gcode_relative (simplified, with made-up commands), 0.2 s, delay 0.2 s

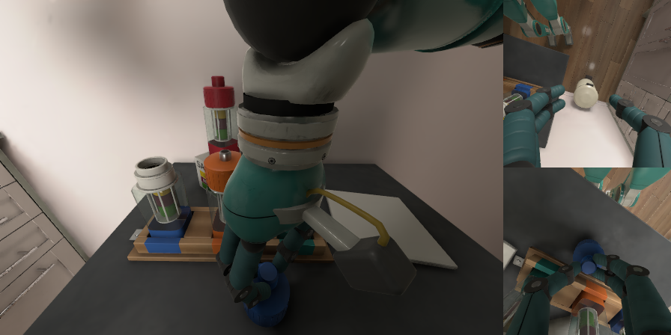R 282 -94 64, 0 1 -100, -19 98 1, 14, tips 0 -16 145, 12 16 146, -12 14 146. L 376 261 230, -7 4 -100, 15 99 3, 65, tips 0 41 145, 12 -40 147, -12 -40 147. Base. Head -22 30. Camera 192 -35 258, 80 -33 -50, -38 -92 0

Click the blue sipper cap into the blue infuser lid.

T1 G91 G1 X0.6 Y-0.2 Z-0.4 A0.0 B0.0 C0.0 S0.3
T2 G91 G1 X0.0 Y0.0 Z0.0 A0.0 B0.0 C0.0 S65.7
